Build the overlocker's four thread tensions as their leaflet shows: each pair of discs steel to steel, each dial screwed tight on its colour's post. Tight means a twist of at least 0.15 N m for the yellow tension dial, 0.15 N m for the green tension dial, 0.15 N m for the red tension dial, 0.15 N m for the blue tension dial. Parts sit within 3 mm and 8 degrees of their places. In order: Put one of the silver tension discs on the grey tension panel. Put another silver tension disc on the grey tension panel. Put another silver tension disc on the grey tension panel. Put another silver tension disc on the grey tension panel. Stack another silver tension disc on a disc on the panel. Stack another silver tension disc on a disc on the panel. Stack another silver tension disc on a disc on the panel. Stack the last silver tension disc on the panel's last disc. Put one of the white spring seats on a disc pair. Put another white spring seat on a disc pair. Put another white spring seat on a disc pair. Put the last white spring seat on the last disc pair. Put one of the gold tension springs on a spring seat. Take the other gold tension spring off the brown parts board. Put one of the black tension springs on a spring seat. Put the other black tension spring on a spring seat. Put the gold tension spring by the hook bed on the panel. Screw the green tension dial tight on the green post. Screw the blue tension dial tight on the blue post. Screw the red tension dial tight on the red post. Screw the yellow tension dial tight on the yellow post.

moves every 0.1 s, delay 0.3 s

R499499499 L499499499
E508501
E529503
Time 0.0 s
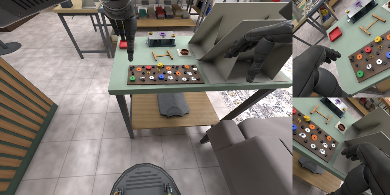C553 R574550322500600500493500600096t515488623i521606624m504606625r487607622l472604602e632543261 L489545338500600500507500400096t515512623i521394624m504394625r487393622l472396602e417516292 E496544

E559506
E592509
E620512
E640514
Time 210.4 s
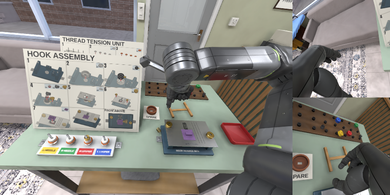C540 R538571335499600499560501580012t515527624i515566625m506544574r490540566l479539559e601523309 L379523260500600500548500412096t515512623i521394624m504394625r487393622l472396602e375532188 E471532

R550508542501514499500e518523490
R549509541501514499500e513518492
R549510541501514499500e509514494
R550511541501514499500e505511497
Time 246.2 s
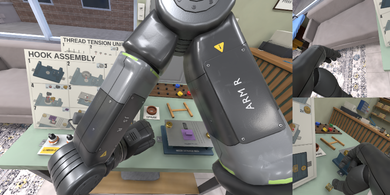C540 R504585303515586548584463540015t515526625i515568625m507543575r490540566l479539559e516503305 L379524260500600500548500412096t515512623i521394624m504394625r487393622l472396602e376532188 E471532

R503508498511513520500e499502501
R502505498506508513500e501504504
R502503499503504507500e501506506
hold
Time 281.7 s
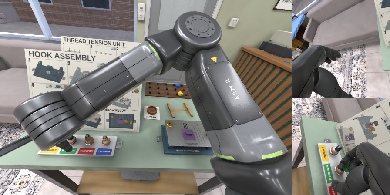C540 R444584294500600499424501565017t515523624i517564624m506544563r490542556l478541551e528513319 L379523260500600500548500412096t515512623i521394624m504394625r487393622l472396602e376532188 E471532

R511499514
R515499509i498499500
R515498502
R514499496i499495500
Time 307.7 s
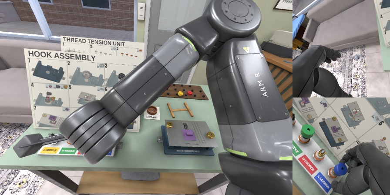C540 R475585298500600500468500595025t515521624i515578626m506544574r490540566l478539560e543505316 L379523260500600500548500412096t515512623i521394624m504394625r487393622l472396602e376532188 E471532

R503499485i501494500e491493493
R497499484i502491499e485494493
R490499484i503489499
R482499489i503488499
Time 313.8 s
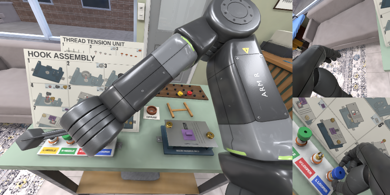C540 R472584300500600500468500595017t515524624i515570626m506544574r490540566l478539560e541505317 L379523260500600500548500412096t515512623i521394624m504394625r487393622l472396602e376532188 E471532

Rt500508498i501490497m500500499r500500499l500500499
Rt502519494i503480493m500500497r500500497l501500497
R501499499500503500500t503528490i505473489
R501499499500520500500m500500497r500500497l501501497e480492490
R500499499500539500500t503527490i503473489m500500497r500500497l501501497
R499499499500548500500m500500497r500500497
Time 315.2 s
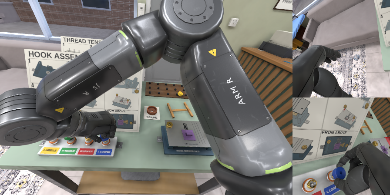C540 R472584300500600500583500555011t516528624i519565626m506544565r490540558l479540552e518506308 L379524260500600500548500412096t515512623i521394624m504394625r487393622l472396602e376532188 E471532

R501498499500547500500t503526490r499501499
R501498499500529500500r500501499
hold
hold
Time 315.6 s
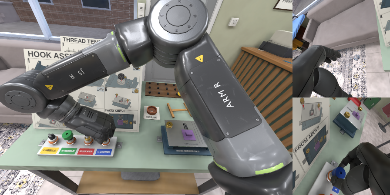C540 R472584300501600500599500486011t519529624i515565625m506545563r490541557l478541551e517508309 L379523260500600500548500412096t515512623i521394624m504394625r487393622l472396602e376532188 E471532

hold
R500499497499517501500
R500499497499534501500
R500499497500541501500e519509516
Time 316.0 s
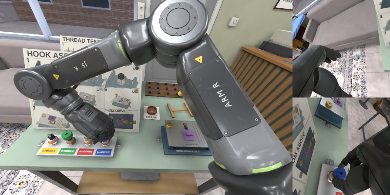C540 R472584300501600501595499470011t517529624i515565625m506545563r490542556l478542551e517508310 L379523260500600500548500412096t515512623i521394624m504394625r487393622l472396602e376532187 E471532

R500499498500538501500e523515521
R501499499499525501500
hold
hold
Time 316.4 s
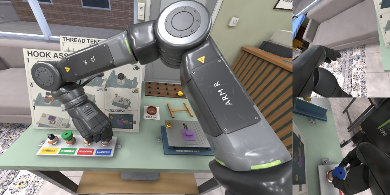C540 R472584300501600500577500436012t515528624i515566625m506545563r490542556l478542551e521510313 L379523260500600500548500412096t515512623i521394624m504394625r487393622l472396602e376532187 E471532

hold
Rt507521493i503480493r500501500
Rt503507498i501493498
Rt500499500i500501500r500499500
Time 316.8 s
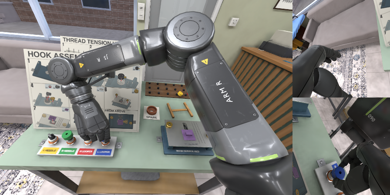C540 R472584300500600500562499421012t515528624i515565625m506545563r490542556l478542551e526513317 L379524260500600500548500412096t515512623i521394624m504394625r487393622l472396602e376532187 E471532

Rt500499500i500501500r500499500
Rt501499500i500502500
Rt501498500i500502500
Rt501494500i500505500m500500502r500500501l500499501
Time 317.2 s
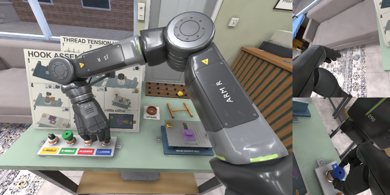C540 R472584300500600499562499421015t514526624i515568626m506545563r490542556l478542551e526513317 L379524260500600500548500412096t515512623i521394624m504394625r487393622l472396602e376532188 E471532

Ri500505500m500499506r500498503l501497503
Rt500496500i500503500r500499506l500498505
Rm500500506
Rm500500506r500500503l500500502
Rm500500502r500500502l501500502
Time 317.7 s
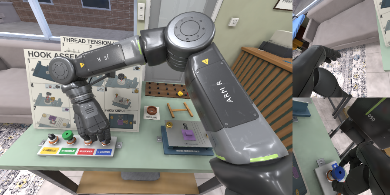C540 R472584300500600499561500421021t515522624i515572626m506544565r490541557l478540552e526513317 L379523260500600500548500412096t515512623i521394624m504394625r487393622l472396602e376532188 E471532

R501499500500497500500m500500502r500500502
R501499500500482500500m500500502r500500502
R501499499501465500500r500500502l500500502
R501499499501457500500r500500502
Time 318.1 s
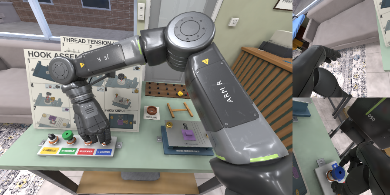C540 R472584300500600499562500421023t515520624i515573626m506544572r490540563l479539557e526513317 L379523260500600500548500412096t515512623i521394624m504394625r487393622l472396602e376532188 E471532

R501499499500456500500l500500502
R501499499500456500500
R502499500500455500500
R502499500500456500500e495495494
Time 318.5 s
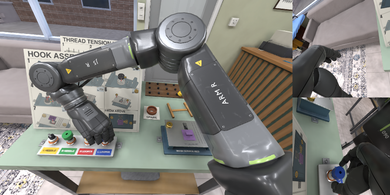C540 R472584300500600500592500461023t515520624i515573626m506543574r490540565l479539559e519514315 L379524260500600500548500412096t515512623i521394624m504394625r487393622l472396602e376532188 E471532

R501499500501456500500e499489492
R501498499501456500500e502481488
R501499499500459500500
R501499499500474500500e505492497
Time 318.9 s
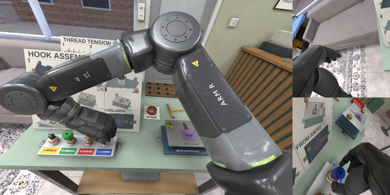C540 R472584300500600499598500518023t515520624i515573626m506543574r490540566l479539559e517513313 L379523260500600500548500412096t515512623i521394624m504394625r487393622l472396602e376532188 E471532

R502499500500491500500
R501499500
hold
hold
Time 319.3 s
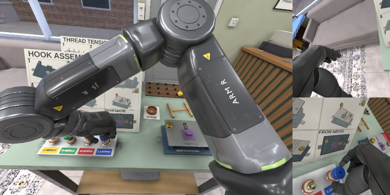C540 R472584300500600500574500567023t515520624i515573626m506543574r490540566l479539559e519507311 L379523260500600500548500412096t515512623i521394624m504394625r487393622l472396602e376532188 E471532

hold
Rt500504500i500494500
R502499500
Rt500504500i500494500
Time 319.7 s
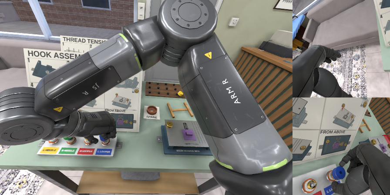C540 R472584300500600500574500568023t515520624i515573626m506543574r490540566l479539559e519507310 L379523260500600500548500412096t515512623i521394624m504394625r487393622l472396602e376532188 E471532

R502499500t500503501i500494500
Rt500503500i500499499
Rt500504500i500499499
Rt500501500i500497500
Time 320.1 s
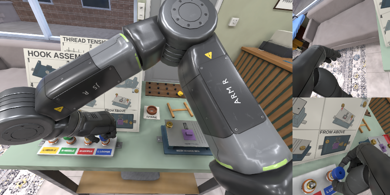C540 R472584300500600500574500567016t515525624i515567626m506543574r490540566l479539559e519507310 L379523260500600500548500412096t515512623i521394624m504394625r487393622l472396602e376532188 E471532

Rt501510497i502487497m500500499r500500499l500500499
Rt502520494i504476493m500500497r500500497l500500497
Rt502528490i505470488l501500497
Rt502527490m500500497r500500497
Rm500500497r500500497l501501497
R501498500500510500500m500500497
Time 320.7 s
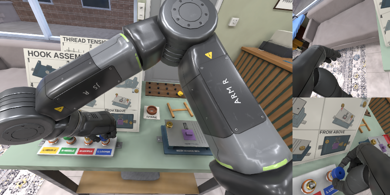C540 R472584300501600500574500567012t515527624i515566626m506544573r490540565l479539558e519507310 L379523260500600500548500412096t515512623i521394624m504394625r487393622l472396602e376532188 E471532

R501498500500529501500m500500497r500500497
R501499500500542501500t503527490m500500497r500500497l500500498e491505499
R501499500500547500500
R501498499500547500500t511527491m500500497r500501497l500500498
